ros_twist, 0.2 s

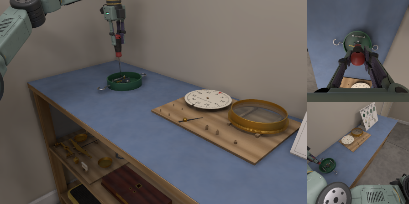R 812 246 206, 0 0 -100, 98 20 0, 31. Base. Camera 201 -767 444, 56 71 -42, 77 -63 -3

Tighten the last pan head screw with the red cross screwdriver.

twist: {linear: {x: -0.004, y: -0.004, z: -0.012}, angular: {x: 0.00, y: -0.01, z: 0.57}}
gripper: {position: 0.022}
cmd_vel: {linear: {x: 0.000, y: 0.000}, angular: {z: 0.00}}
